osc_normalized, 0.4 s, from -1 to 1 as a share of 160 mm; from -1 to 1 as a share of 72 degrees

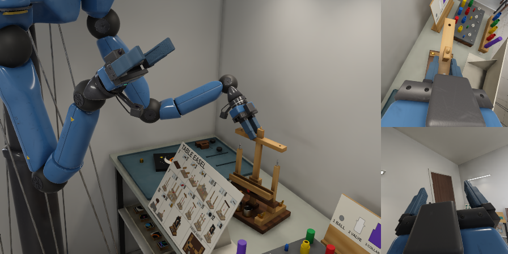R 527 -278 766, 80 -11 59, -14 -99 0, 94. L 621 375 332, 63 -30 -71, -43 -90 0, 29. Base. Camera 892 -984 943, -34 85 -40, 92 38 3

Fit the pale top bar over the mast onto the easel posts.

[0.000, 0.000, 0.000, 0.000, 0.000, 0.000, -1.00, -0.001, 0.002, -0.204, 0.000, 0.000, 0.000, 1.00, 0.000, 0.000, 0.000]
